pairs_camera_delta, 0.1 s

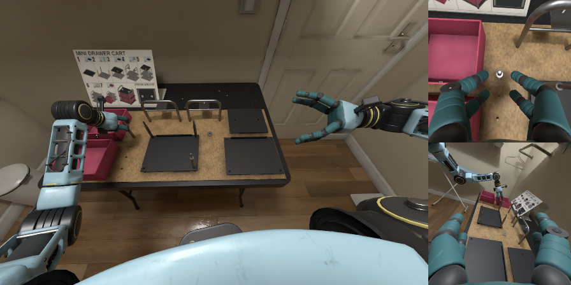R 248 -71 409, -98 -2 22, 8 -97 24, 112, tips 19 -66 131, 19 66 131, -19 66 131, -19 -66 131. L -416 -75 637, -3 7 100, 100 -5 3, 34, tips 18 25 131, 19 -25 131, -19 -25 131, -19 25 131. Base. Camera 601, 0 -58 -82

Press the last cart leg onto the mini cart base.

R: position x=+0 y=+0 z=+0 | L: position x=+0 y=+0 z=+1 rotation rx=+0.1 ry=-0.1 rz=+0.1 grip=+1 index index_x=+0 index_y=-1 index_z=+0 middle middle_x=+0 middle_y=+0 middle_z=+0 ring ring_x=+0 ring_y=+0 ring_z=+0 | base forward=+0 left=+0 turn_left=+0.0
